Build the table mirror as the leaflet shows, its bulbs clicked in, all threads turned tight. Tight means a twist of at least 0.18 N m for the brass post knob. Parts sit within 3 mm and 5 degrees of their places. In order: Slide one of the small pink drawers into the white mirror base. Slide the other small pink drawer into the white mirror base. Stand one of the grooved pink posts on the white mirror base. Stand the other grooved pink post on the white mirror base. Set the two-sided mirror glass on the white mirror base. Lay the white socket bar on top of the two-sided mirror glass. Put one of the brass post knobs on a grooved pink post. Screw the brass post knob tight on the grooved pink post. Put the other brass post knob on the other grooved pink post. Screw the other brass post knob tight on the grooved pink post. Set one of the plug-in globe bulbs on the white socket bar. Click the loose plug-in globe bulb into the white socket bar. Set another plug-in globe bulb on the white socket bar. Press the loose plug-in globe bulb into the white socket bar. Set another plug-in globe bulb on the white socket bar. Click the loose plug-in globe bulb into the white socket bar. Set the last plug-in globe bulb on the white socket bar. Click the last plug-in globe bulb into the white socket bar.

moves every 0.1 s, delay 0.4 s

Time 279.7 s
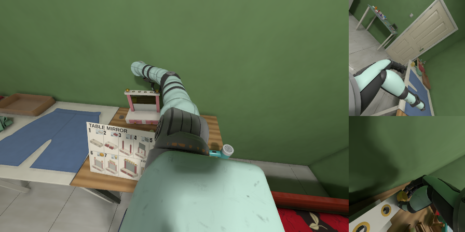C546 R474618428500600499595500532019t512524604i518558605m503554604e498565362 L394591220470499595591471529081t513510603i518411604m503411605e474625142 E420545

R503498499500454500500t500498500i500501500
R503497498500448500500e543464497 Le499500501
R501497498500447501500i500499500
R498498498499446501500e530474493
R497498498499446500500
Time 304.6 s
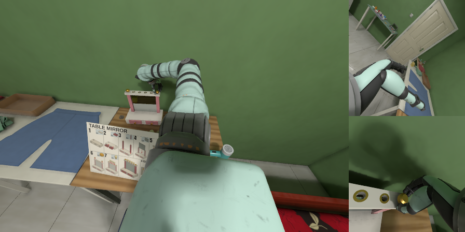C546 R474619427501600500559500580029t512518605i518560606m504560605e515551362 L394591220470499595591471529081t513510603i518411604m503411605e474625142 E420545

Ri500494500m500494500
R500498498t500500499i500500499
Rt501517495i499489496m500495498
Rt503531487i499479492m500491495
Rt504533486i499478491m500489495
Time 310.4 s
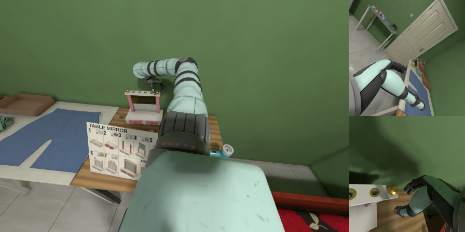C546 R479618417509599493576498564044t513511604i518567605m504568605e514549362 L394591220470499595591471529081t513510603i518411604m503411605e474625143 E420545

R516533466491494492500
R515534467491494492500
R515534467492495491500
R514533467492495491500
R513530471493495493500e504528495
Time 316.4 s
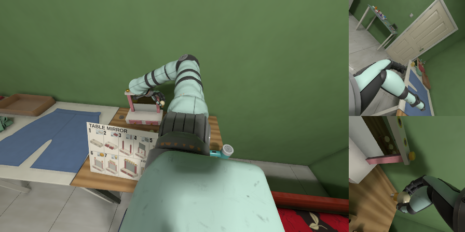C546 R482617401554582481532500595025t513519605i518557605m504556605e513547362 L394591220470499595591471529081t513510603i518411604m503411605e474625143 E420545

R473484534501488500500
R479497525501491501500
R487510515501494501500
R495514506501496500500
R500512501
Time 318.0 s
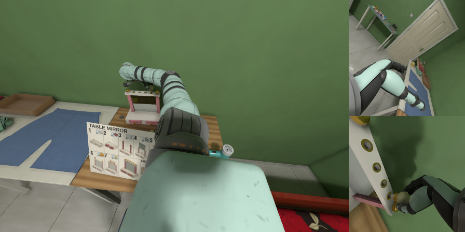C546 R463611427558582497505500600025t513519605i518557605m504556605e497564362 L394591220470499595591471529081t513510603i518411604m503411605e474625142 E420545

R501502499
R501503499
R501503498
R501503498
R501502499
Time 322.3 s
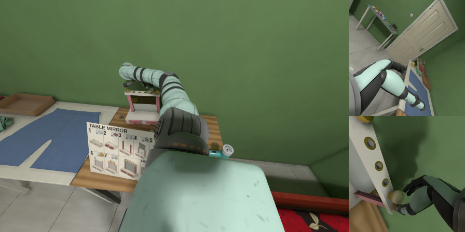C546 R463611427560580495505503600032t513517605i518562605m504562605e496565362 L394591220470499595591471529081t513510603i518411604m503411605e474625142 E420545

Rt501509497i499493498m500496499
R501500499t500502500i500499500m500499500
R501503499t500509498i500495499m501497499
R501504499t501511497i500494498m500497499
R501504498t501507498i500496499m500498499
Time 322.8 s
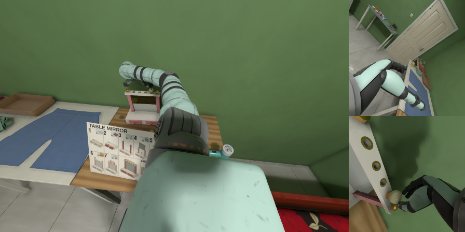C546 R464610427560580495505503600017t513524605i518554605m503554605e496564362 L394591220470499595591471529081t513510603i518411604m503411605e474625142 E420545

R501506499t502508497i500494498m500498499
R501508500t503507498i500494499m500499500
R501510500t504505499i500496499
R501511500t505504500m500501501
R501513500t504503500i500497500
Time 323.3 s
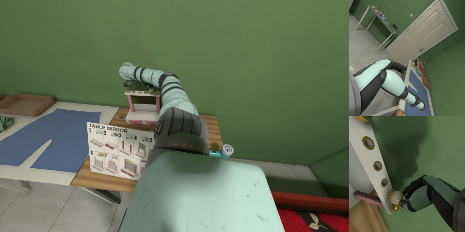C545 R463611428560580495505502600009t511529603i517552605m503550604e495565362 L394591220470499595591471529081t513510603i518411604m503411605e474625143 E420545

R501514500t505501501
R502515501t506500501i501497500m500501501
R503516501t507499501i501497499m500501500
R501501503500500500500t508499501m500501500
Rt509499502
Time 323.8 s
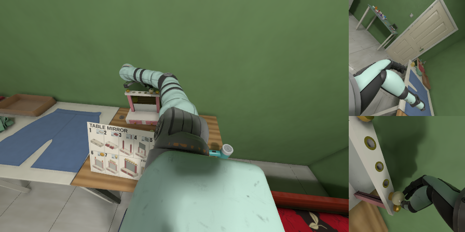C545 R463613428560580496505502600010t506529603i517554605m504550604e494567363 L394591221470498595591471529081t513510603i518411604m503411605e474625144 E420545

hold
hold
hold
R502503499
R502502500
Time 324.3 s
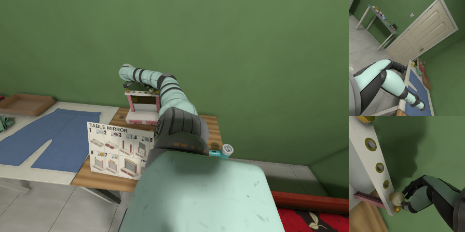C546 R463613428560580496505502600013t506527603i518554605m503552605e494566362 L394591220470499595591471529081t513510603i518411604m503411605e474625143 E420545

R502498500t507500501
R502494500
R501490500
R501488499m500501500
R501487498t501499500i500501500
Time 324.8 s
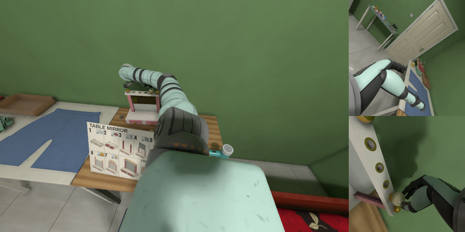C545 R463612428560580496505502600013t506527604i518553605m503552605e494566362 L394591220470499595591471529081t513510603i518411604m503411605e474625143 E420545

R501489498m500501501
R501493498t500499500
hold
hold
hold
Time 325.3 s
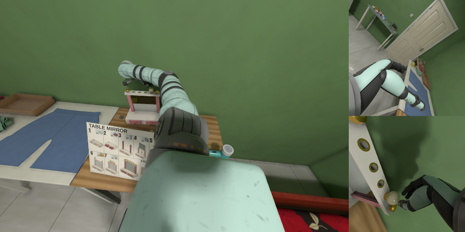C546 R463608428560580496505502600013t512526604i518552605m503552605e496564362 L394591220470499595591471529081t513510603i518411604m503411605e474625142 E420545

R500488499t500494500i500506501m500506500
R500477499t500489500i500511501m500511500
R501472498t500486500i500514500m500514499
R501471498
R495472494499500500500m500506500
R490475488499500501500
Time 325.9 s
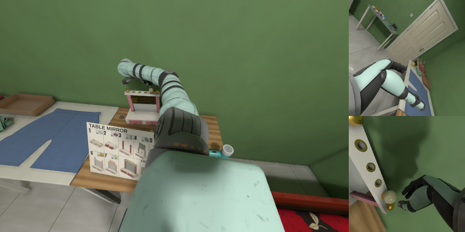C546 R463604428560580496505502600020t512523605i518556605m503556606e496562362 L394591220470499595591471529081t513510603i518411604m503411605e474625142 E420545

R496490473499501502500
R505504458498501502500
R510510451497501502500
R512512449496502502500
R512514449496502502500
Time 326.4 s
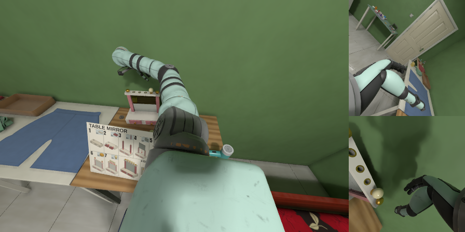C546 R460591424559581495505503600044t512511604i518568605m503568605e498556363 L394591220470499595591471529081t513510603i518411604m503411605e474625142 E420545

R512518451495502502500
R514523455495503502500
R516528459495503503500
R518534466494502503500
R519539474494502503500
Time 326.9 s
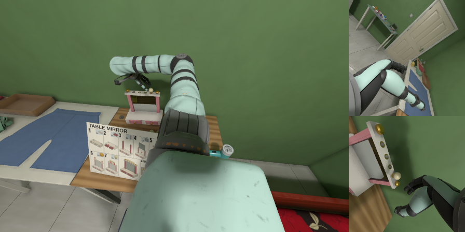C546 R464598398556583491506507600044t512511604i518568605m503568605e510543362 L394591220470499595591471529081t513510603i518411604m503411605e474625143 E420545

R520544483495502504500
R519546491495502504500
R519546496496502503500
R519545498496502503500
R517540499497502503500
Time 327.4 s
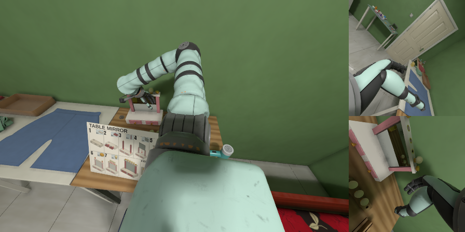C546 R473617380551584482509516598044t512511605i518568605m503568605e513539361 L394591220470499595591471529081t513510603i518411604m503411605e474625143 E420545

R514532499498501503500
R510521498498500502500
R505511498499500501500
R502504499
hold
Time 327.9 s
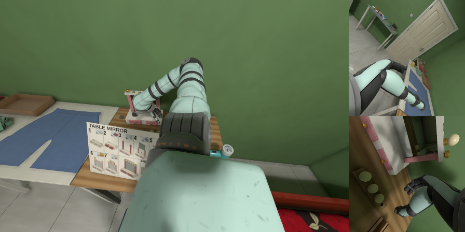C546 R482642378546585474511524596044t512511605i518568605m503568605e519553361 L394591220470499595591471529081t513510603i518411604m503411605e474625142 E420545

hold
hold
hold
hold
hold
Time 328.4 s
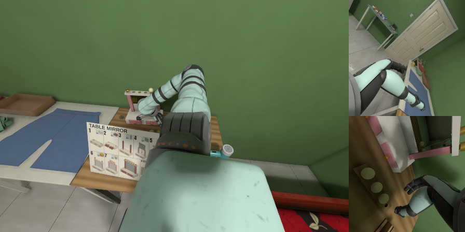C546 R484647378544585473511525596044t512511605i518568605m503568605e520556361 L394591220470499595591471529081t513510603i518411604m503411605e474625143 E420545

R500499500
hold
R500498499
hold
R500500499
R502508497
R504517496
R505523496
R506525496
R506525495
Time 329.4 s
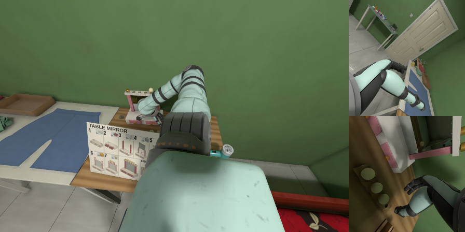C546 R484649377544585473511525596044t512511604i518568605m503568605e520558361 L394591220470499595591471529081t513510603i518411604m503411605e474625143 E420545

R506524494500499501500
R506520495
R507516495
R506512495500500500500
R505509496
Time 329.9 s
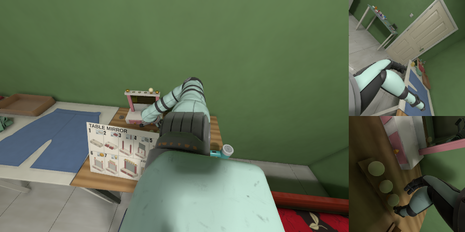C546 R487663375544585472510526596044t512511605i518568605m503568605e522571359 L394591220470499595591471529081t513510603i518411604m503411605e474625143 E420545

R503504497
hold
hold
hold
Rt500506500i500495500m500495500
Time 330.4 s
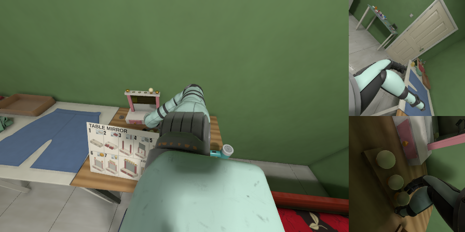C546 R490670374544585472510526596044t512511605i518568605m503568605e523575358 L394591220470499595591471529081t513510603i518411604m503411605e474625143 E420545

hold
Ri500495500m500495500
Rt500504500i500495500m500495500
Rt500504500i500495500m500495500
Rt500504500i500496500m500495500
Rt500504500i500496500m500495500
Rt501500500i500496500m500494500
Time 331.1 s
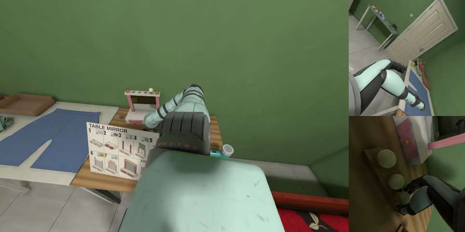C546 R490670373544585472510526596034t512516605i518563605m503563605e523576357 L394591220470499595591471529081t513510603i518411604m503411605e474625143 E420545

Rt500502499i500499500m500499499
Rt501508498i500497499m500498499
Rt501515497i499495499m500498499
Rt501515497i499493498m500496499
Ri499492498m500495498
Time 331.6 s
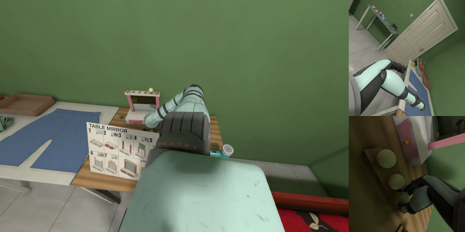C546 R490670373544585472510526596026t513518605i518557605m503557606e523576358 L394591220470499595591471529081t513510603i518411604m503411605e474625143 E420545

Rt500513497i500490498m500494498
hold
Ri500491498
hold
R501492499
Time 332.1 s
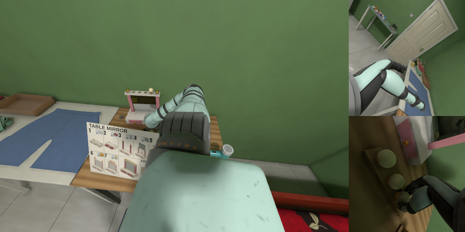C546 R490670373544585472510526596024t513521604i517558605m503557605e523576358 L394591220470499595591471529081t513510603i518411604m503411605e474625143 E420545

R501482499
R499473499
R495465498500499500500e501473505
R490459497500496500500e498468505
R484453496500493500500e490460506
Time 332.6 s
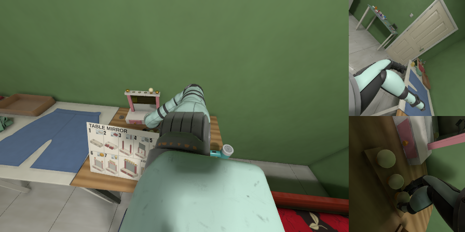C546 R490668373544585472510526596024t512521604i518557605m503557605e523572358 L394591220470499595591471529081t513510603i518411604m503411605e474625143 E420545

R479450495500492499500
R477449495499492499500
R477450499499492500500
R476451505500491500500
R476453513500490500500
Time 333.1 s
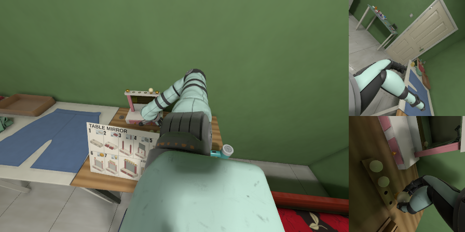C546 R484647373546586477502525597024t512521604i518557605m503557605e520552361 L394591220470499595591471529081t513510603i518411604m503411605e474625143 E420545

R476458523499490500500
R477464532499490500500
R479471539500490500500
R481477544500491500500
R484483548500491500500
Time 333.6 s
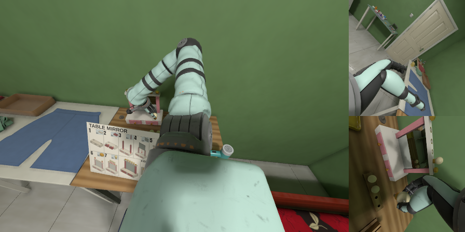C546 R471621377549586485485526596024t512521604i518557605m503557605e510528358 L394591220470499595591471529081t513510603i518411604m503411605e474625143 E420545

R485486549500491500500
R484487549500492500500
R484488547501492500500
R484489545501492500500
R487497537501493500500
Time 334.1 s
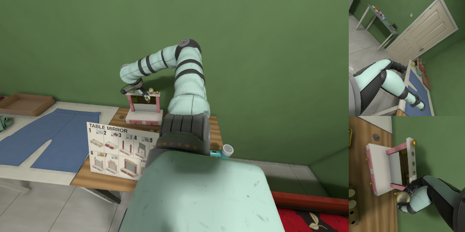C546 R461608401551585492469528591024t512521604i518557605m503557605e513543361 L394591220470499595591471529081t513510603i518411604m503411605e474625143 E420545

R492510523501495500500
R497516511
R500514503502499500500
R501508499t500511497i499492498m501496499
Rt499509498i499494498
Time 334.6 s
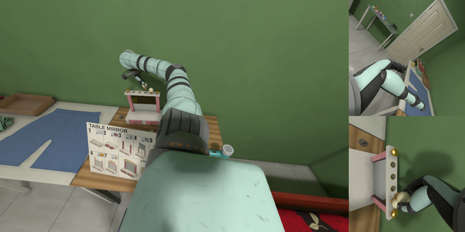C546 R453605425552586497457529585024t512521604i518557605m503557605e500560363 L394591220470499595591471529081t513510603i518411604m503411605e475625142 E420545

R500499498
Rt500510498
hold
R501499499
R501501499499500502500
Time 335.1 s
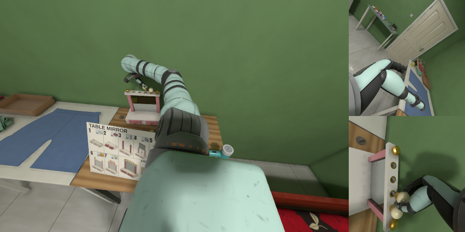C546 R453610427552586499455528585024t512520604i517557605m503557605e498562362 L394591220470499595591471529081t513510603i518411604m503411605e474625142 E420545

R500502499499500503500t501511498
R501502499499500502500i500493499
R501502498
R501503498t501512497i500493498
R501503499
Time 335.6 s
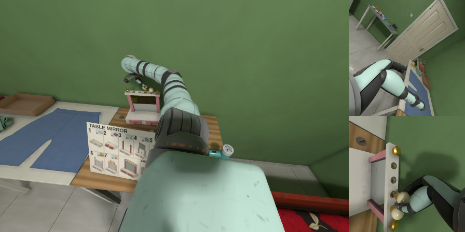C546 R452611427550586499455528585024t511520604i517557605m504557605e499563362 L394591220470499595591471529081t513510603i518411604m503411605e474625142 E420545

R501503499t502513497
R501502499
R501503499i499492498
hold
hold
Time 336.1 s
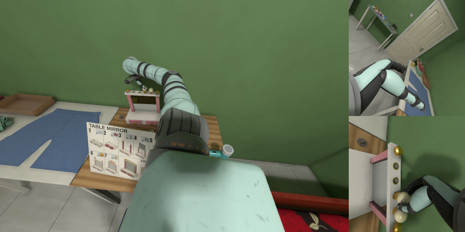C546 R452614427549587498455528585024t511520604i518557605m504557605e499564362 L394591220470499595591471529081t513510603i518411604m503411605e474625142 E420545

Rt502514496i500492498
R500499499m500495498
hold
Rt501507499i500496499m500498499
Rt500500501i499500500m500500501
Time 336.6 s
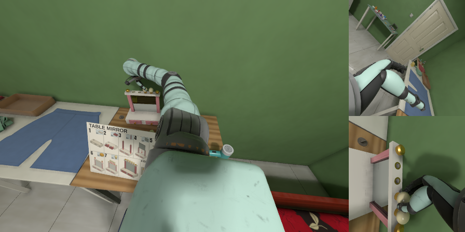C546 R452615427549587498455528585024t512520604i517557605m504557605e499565362 L394591220470499595591471529081t513510603i518411604m503411605e474625143 E420545

Rt500499500i500501500m500501500
Rt500499500i500502500m500502500
Rt501499500i500503500m500503500
Rt501498500i500503500m500503500
Rt501497500m500504500
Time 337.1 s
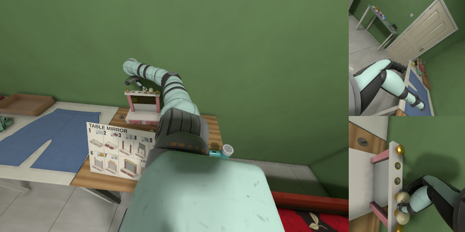C546 R452615427549587498455528585026t511518605i517557605m503558606e498565362 L394591220470499595591471529081t513510603i518411604m503411605e474625143 E420545

hold
Ri500501500
Ri500502500
Rt501500500
hold
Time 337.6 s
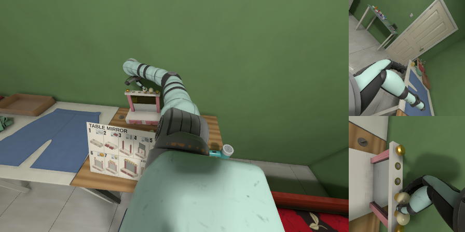C546 R452616427549587498455528585033t512516605i518561605m503562606e498565362 L394591220470499595591471529081t513510603i518411604m503411605e474625142 E420545

hold
R501496499
R501493500
R500491501
R500491501t500501500
R500491501
hold
R501496499
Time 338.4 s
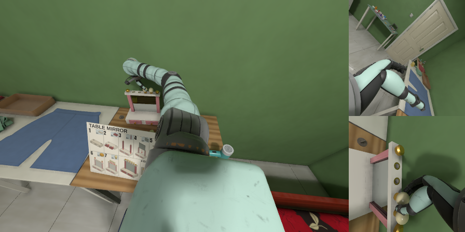C546 R452614428549587498455528585035t513515605i518563605m503563606e498564362 L394591220470499595591471529081t513510603i518411604m503411605e474625142 E420545

hold
hold
hold
Rt500506500i500495501m500494500
R501496499i500490501
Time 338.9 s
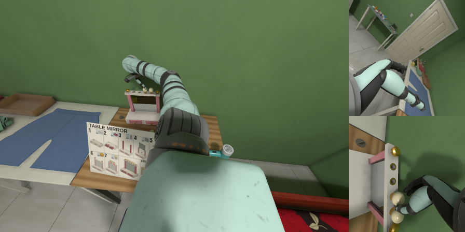C546 R452612429549587498455528585035t513516605i518563605m503563606e497563362 L394591220470499595591471529081t513510603i518411604m503411605e474625142 E420545

R501495500i500495500m500494500
R501495500t500505500i500494500m500494500
R501496499501500499500t500501499i500497499m500499499
R501496499t501510497i500490497m500497498
R501498499t500502500i500499500m500498500
R501501499t500506499i500496499m500498500
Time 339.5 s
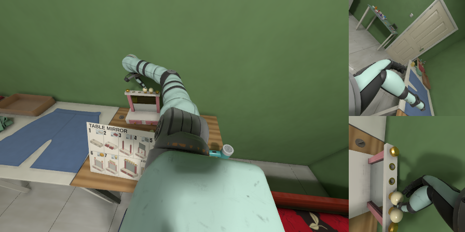C546 R452611429549587498455528585021t513522605i518556606m503556606e497563362 L394591220470499595591471529081t513510603i518411604m503411605e474625142 E420545

R501503499t501516494i499490496m500494498
R501504499t501514495i499490496
R501506499t502509497i500494498m500497499
R501508499t503501500i501499500m500502501
R501509499t505499501
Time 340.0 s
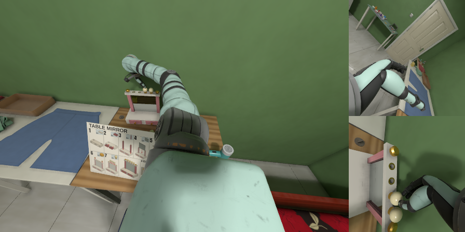C546 R452611429550587499455528585010t512528603i517549604m503552604e497563362 L394591220470499595591471529081t513510603i518411604m503411605e474625143 E420545

R500509500
R499509499i500500501m500500501
R500510498t507499502i500500501
R500510499t507498502i500501501m500500501
R499509498i500504500m500501500
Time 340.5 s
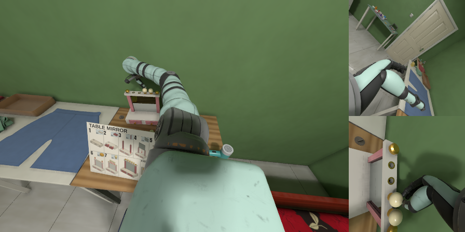C546 R452613430550586499455527585005t506531602i518547604m503551604e496565362 L394591220470499595591471529081t513510603i518411604m503411605e474625143 E420545

R499509497t510495503i500506501m500502501
R499509497t512495503
R499508497t515494503
Rt518495502m500501500
R499499500500500500500t520495502
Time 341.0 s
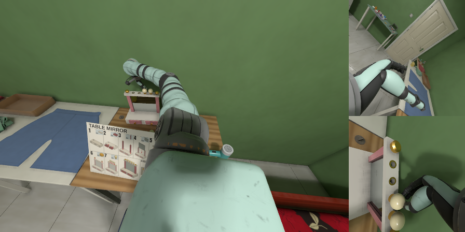C546 R452616430550586499455528585009t503529602i518550605m503552605e495566362 L394591220470499595591471529081t513510603i518411604m503411605e474625143 E420545

Rt522496502
Rt521497501
Rt519498501
R498502495t519499500
hold
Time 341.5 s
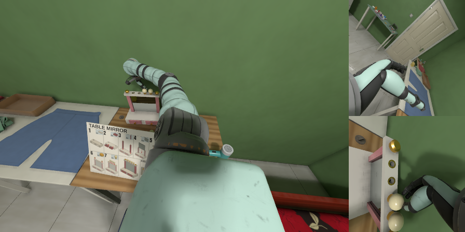C546 R453616430550586498455528584015t508525604i518553606m503553606e495566362 L394591220470499595591471529081t513510603i518411604m503411605e474625142 E420545

Rt518499499
Rt518499499
R496502497t518495499i500505500m500504500
R496497496t519488499i500510500m500510500
R496492496t519482498i500514500m500514500
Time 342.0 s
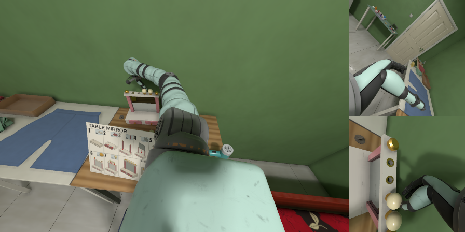C546 R453615430550586498454528584016t512524605i518553606m503553606e495565362 L394591220470499595591471529081t513510603i518411604m503411605e474625143 E420545

R496488496t516483498
R495482496t512487498
R492473496t508492498
R494471492501497501500
R502478484502491502500t489504501
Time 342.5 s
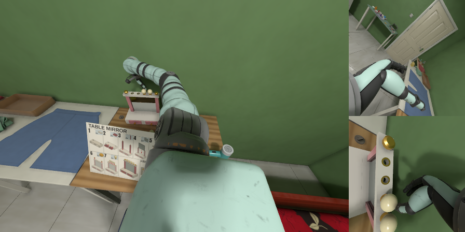C546 R453613430551586498454528584039t520512604i518564606m503564606e496565361 L394591220470499595591471529081t513510603i518411604m503411605e474625142 E420545

R510486477503486503500t485507502
R515492475503484503500
R514495472502483503500t493505501e539472496
R512497470501482502500e539493494
R513497470502482503500t499501500
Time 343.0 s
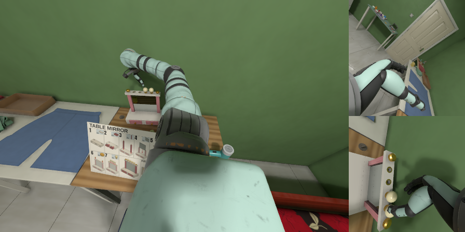C546 R452602424548587508444524579049t519506604i518568606m503568606e507555363 L394591220470499595591471529081t513510603i518411604m503411605e475625142 E420545

R515496472503483503500
R516496473503483503500
R516497473503482503500
R517498473503482503500
R516499473503483503500
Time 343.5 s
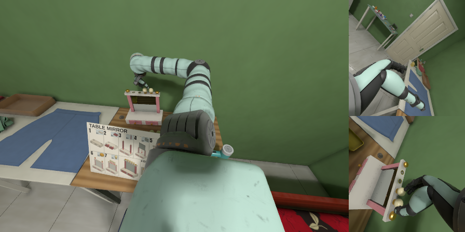C546 R458601410538589527420517557045t513510605i518568606m503568606e529554359 L394591220470499595591471529081t513510603i518411604m503411605e474625143 E420545

R516501473503483502500
R515506473503482502500
R515513473503482503500
R515521473502482503500
R515530474502483502500
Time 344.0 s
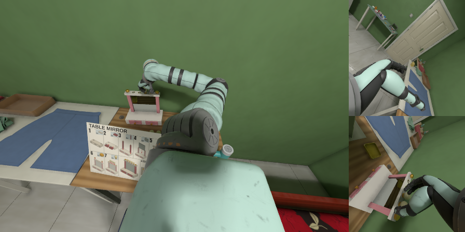C546 R466601396521588543404509528045t513510605i518568606m503568606e547567349 L394591220470499595591471529081t513510603i518411604m503411605e474625143 E420545

R514538476503484503500
R513544478502485503500e516529465
R511547480502487502500e510527468
R509548482502488501500e507522472
R508548483502489501500
